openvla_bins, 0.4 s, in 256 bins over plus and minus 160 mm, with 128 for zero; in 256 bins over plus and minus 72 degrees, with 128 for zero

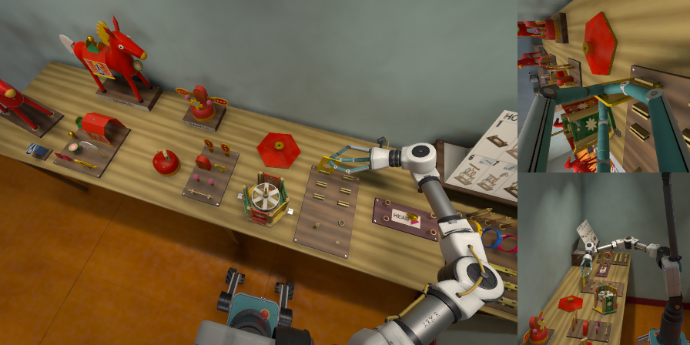R 290 -50 923, -80 -1 61, 30 86 41, 0, tips 0 -5 198, 4 3 199, -9 4 199. Base. Camera 936, -1 -41 -91

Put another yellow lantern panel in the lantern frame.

127 126 123 128 128 128 28 128 130 127 125 126 127 130 127 127 128 128 128
